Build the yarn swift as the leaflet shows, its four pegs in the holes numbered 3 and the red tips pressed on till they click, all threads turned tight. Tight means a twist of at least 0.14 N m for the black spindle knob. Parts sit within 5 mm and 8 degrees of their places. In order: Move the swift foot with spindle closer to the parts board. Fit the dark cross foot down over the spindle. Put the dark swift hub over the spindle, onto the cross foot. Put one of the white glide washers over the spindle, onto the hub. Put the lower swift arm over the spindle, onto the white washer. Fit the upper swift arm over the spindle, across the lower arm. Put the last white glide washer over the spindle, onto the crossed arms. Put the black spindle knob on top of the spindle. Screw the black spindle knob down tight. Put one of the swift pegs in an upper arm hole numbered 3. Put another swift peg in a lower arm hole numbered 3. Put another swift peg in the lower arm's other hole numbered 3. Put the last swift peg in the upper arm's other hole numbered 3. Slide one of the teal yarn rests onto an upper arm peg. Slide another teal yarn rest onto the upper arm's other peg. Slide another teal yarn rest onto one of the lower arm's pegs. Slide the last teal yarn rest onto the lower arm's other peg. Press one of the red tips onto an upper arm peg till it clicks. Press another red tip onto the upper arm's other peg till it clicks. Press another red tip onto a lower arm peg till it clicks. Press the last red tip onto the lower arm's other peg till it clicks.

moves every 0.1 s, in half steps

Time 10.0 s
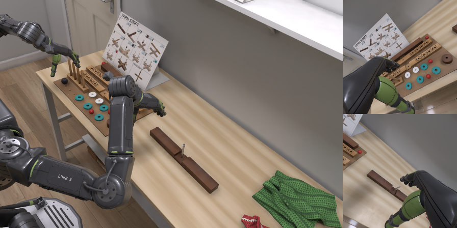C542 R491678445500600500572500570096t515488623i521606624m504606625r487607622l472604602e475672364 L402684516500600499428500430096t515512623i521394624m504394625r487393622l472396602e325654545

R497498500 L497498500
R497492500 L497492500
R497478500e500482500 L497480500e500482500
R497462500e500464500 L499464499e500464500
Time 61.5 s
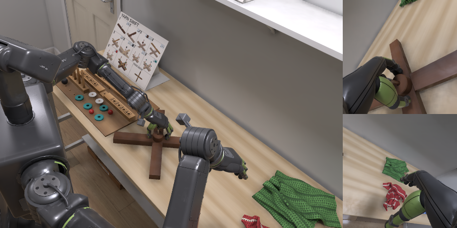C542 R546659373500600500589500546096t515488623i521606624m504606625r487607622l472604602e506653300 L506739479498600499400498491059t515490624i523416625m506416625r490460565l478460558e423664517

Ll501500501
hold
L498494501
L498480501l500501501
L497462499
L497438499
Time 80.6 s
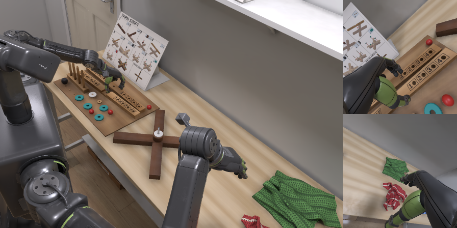C542 R545659373500600500589500546096t515488623i521606624m504606625r487607622l472604602e506653300 L447728546501600498422499437055t515488624i524418625m506418626r490460566l479461560e357656516

L437510564500488500500
L451508551503492501500
L466506536503494501500
L483502517
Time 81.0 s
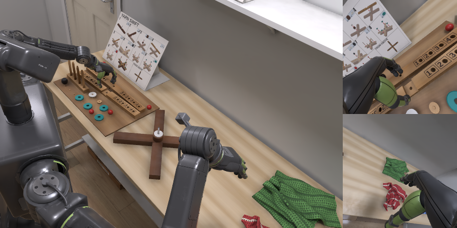C542 R545659373500600500589500546096t515488623i521606624m504606625r487607622l472604602e506653300 L437730558501600499426500432055t515488624i524418625m506418626r490460566l479461560e354655514

hold
L499496498500500500500
hold
hold
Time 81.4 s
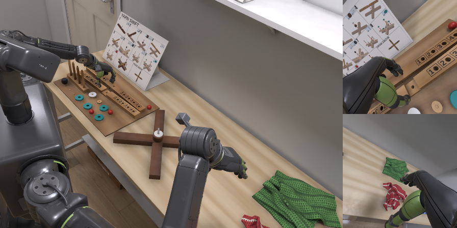C542 R545659373500600500589500546096t515488623i521606624m504606625r487607622l472604602e506653300 L436730559501600499427500432055t515488624i524418625m506418626r490460566l479461560e353655513

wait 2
L500498496
L502498495
hold
L500498496
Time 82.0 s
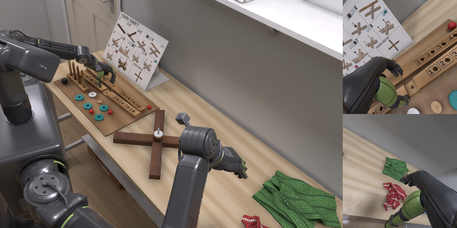C542 R545659373500600500589500546096t515488623i521606624m504606625r487607622l472604602e506653300 L436730559501600499427500432055t515488624i524418625m506418626r490460566l479461560e354655514

hold
hold
L496504495500494500500t500491500i500508500m500509500
L492512493500490500500t500488500i500512500m500512500
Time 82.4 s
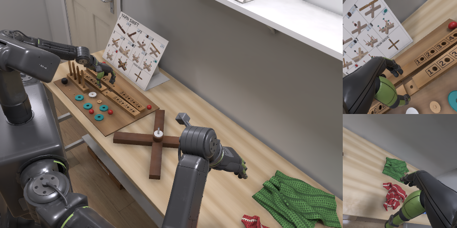C542 R545659373500600500589500546096t515488623i521606624m504606625r487607622l472604602e506653300 L436731558501600498429500430048t515485625i524422625m506422626r490460566l479461560e354655514

L491520491500490500500t500488500i500512500m500513500
L491524491500492500500t500489500i500512500m500512500
L495524494t500491500i500505500m500506500
L497520497500498500500t500497500i500505500m500504500
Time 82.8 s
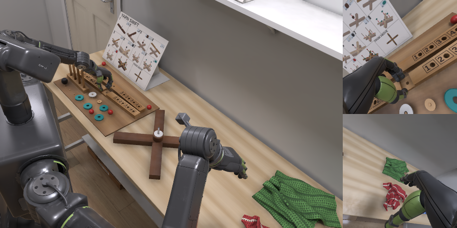C542 R545659373500600500589500546096t515488623i521606624m504606625r487607622l472604602e506653300 L435737557501600498432499427022t515472625i524434625m506435626r490460566l479461560e354656514

L499514498i500501500
L499508498t501496499i500503500m500504499r500500499l500500499
Lt501500500i500501500m500501500r500499500l500501500
L499500498t501494499i500503500m500503499r500500499l500500499
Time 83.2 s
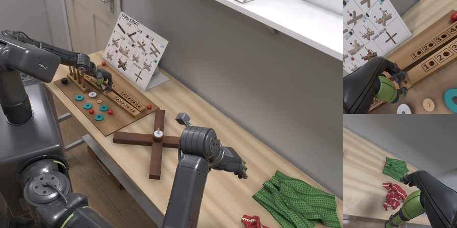C542 R545659373500600500589500546096t515488623i521606624m504606625r487607622l472604602e506653300 L435739557501600498432499426018t515470624i524437625m506438625r490460566l479461559e355656514

L499498498t500498500m500501500r500500501l500500501
Lt500496499i500502499m500502499r500500499l501500500
L499498498t499500500i500501500m500500501r500500501
L499504498t500497499i500502499m500502499r500500499l500500499
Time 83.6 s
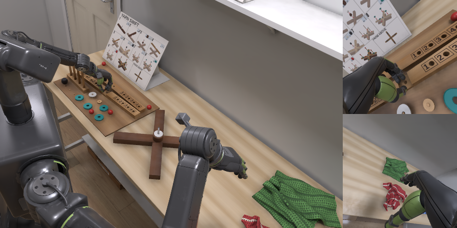C542 R545659373500600500589500546096t515488623i521606624m504606625r487607622l472604602e506653300 L435739557501600498432499426013t515467624i524439625m506439625r490460566l479461560e355656514

L499510498t500492498i499505499m500504498r500500497l500500498
L499512498t500502501i500499500m500499500r500500501l500500501
L499510498t500503501i500498501m500498501r500500501l500500501
L499506498
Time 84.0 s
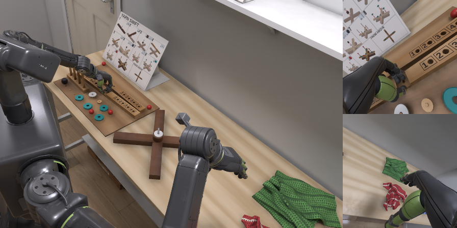C542 R545659373500600500589500546096t515488623i521606624m504606625r487607622l472604602e506653300 L435742557501600498432499427013t515467624i523439625m506439625r490460566l479461560e356656515

L499502498
hold
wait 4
L497496499
hold
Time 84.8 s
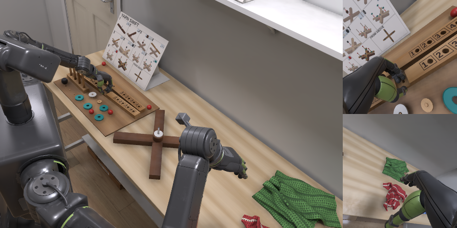C542 R545659373500600500589500546096t515488623i521606624m504606625r487607622l472604602e506653300 L434742557501600498432499426014t515468624i524439625m506439625r490460566l478461560e357656515

hold
hold
L503498501t500512500i500488500m500487500
L503498503t500516500i500484500m500483500
L503498503
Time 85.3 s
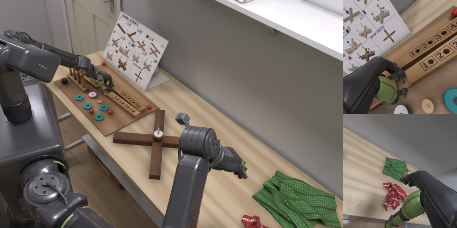C542 R545659373500600500589500546096t515488623i521606624m504606625r487607622l472604602e506653300 L435742557501600498432499426032t515476624i524430626m506429625r490460566l478461560e357657515

L503498503m500493500
L505496502501500497500t500503500
L505498502
L503498503500500500500m500497501
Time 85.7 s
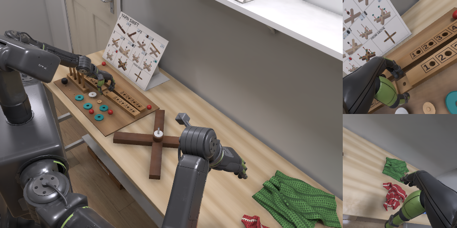C542 R545659373500600500589500546096t515488623i521606624m504606625r487607622l472604602e506653300 L436742558502600499432500426045t515484624i524423625m506425625r490460566l478461560e358657516

L503500503m500496501
L504500505
L504500505m500495501
L504500505
